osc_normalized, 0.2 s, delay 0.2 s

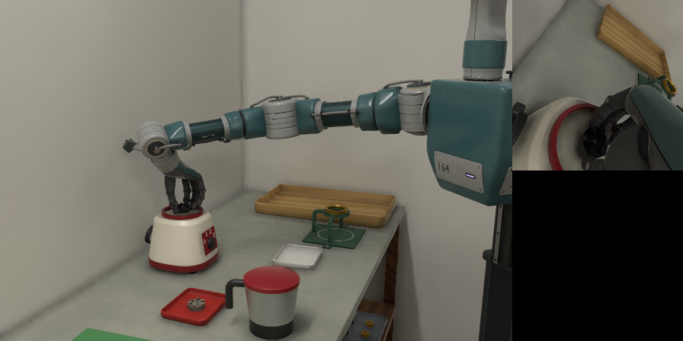R 536 -517 154, -1 0 -100, -79 -62 1, 34, tips 12 23 124, 23 72 126, 5 72 126, -13 65 122, -28 67 109. Base. Camera 795 840 579, -32 -92 -23, -95 33 0

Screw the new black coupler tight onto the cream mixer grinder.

[-0.039, 0.180, 0.092, -0.016, -0.014, 0.205, -0.13, 0.007, -0.070, 0.000, -0.006, 0.059, 0.000, 0.000, 0.059, -0.003, 0.003, 0.063, 0.000, 0.003, 0.072, 0.000, 0.000, 0.000, 0.000]
